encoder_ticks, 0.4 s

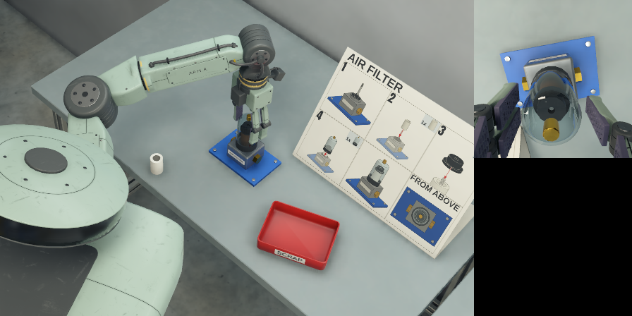R joints -31 104 77 88 -104 -103 155, 743 -139 973, 0 0 -100, 58 81 0, 65. Torso joints 618. Base. Camera -441 -416 2341, 61 15 -78, 31 -95 6
1698,3233,2929,3053,865,879,3811,65,618,0,0,2048

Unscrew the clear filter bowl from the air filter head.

1698,3226,2926,3055,871,876,3866,65,618,0,0,2048
